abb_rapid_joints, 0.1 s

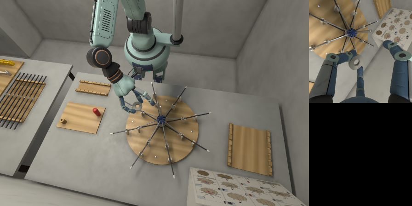R joints 1 6 107 45 52 -50, 467 130 275, 22 56 -80, 89 23 40, 71, tips 0 -20 147, 59 34 148, -36 20 146. Torso joints 203. Base. Camera 789 296 929, -45 -14 -88, -21 98 -5
MoveAbsJ [1.3,5.7,107.4,45.4,52.3,-49.7], vmax, fine, tool0;
g_MoveTo 70.7;
Set_thumb [0.0,-20.4,146.6];
Set_index [59.1,33.9,148.2];
Set_middle [-36.4,20.1,146.4];
Set_torso [202.6];
Set_base [0.0,0.0,0.0];

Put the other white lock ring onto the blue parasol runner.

MoveAbsJ [-6.0,4.7,106.0,43.9,51.2,-44.1], vmax, fine, tool0;
g_MoveTo 55.2;
Set_thumb [0.0,-18.2,145.7];
Set_index [59.0,34.0,148.1];
Set_middle [-32.3,16.4,145.6];
Set_base [0.0,0.1,0.0];
